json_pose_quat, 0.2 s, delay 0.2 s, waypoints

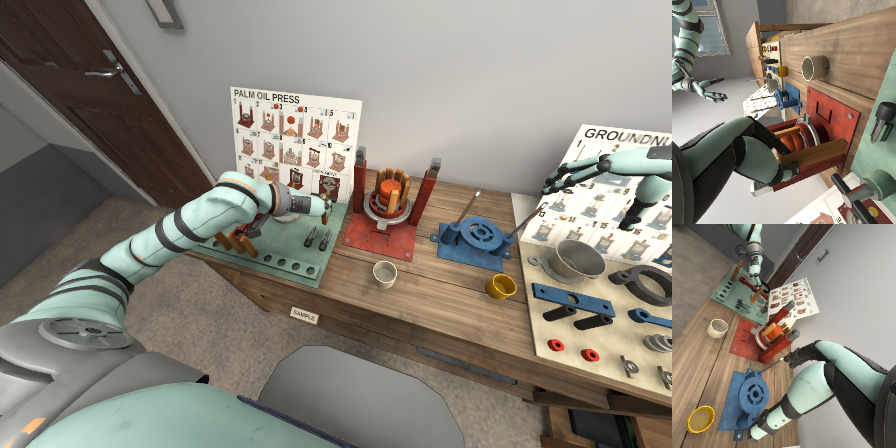R 466 -254 293, -1 0 -100, 50 86 0, 81, tips 13 -10 103, 18 89 104, 3 90 105. L 462 177 170, 76 -1 -65, 1 100 -1, 1, tips 13 -30 104, 14 -50 105, 6 -38 53. Base. Head 18 46. Camera 149 25 569, 54 21 -81, 30 -95 -5
{"right": {"position": [0.466, -0.254, 0.293], "rotation": [0.002, -0.260, -0.966, 0.001], "gripper": 0.081, "thumb": [0.013, -0.010, 0.103], "index": [0.018, 0.089, 0.104], "middle": [0.003, 0.090, 0.105]}, "left": {"position": [0.462, 0.177, 0.170], "rotation": [0.421, 0.000, 0.907, -0.007], "gripper": 0.001, "thumb": [0.013, -0.030, 0.104], "index": [0.014, -0.050, 0.105], "middle": [0.006, -0.038, 0.053]}, "base": [0.000, 0.000, 0.000], "head": [0.313, 0.802]}

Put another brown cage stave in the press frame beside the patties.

{"right": {"rotation": [0.003, -0.262, -0.965, 0.001]}, "left": {"position": [0.519, 0.097, 0.185], "rotation": [0.422, -0.004, 0.906, -0.011], "gripper": 0.000, "thumb": [0.014, -0.038, 0.101], "index": [0.015, -0.041, 0.102]}, "base": [0.000, -0.001, 0.000], "head": [0.311, 0.802]}
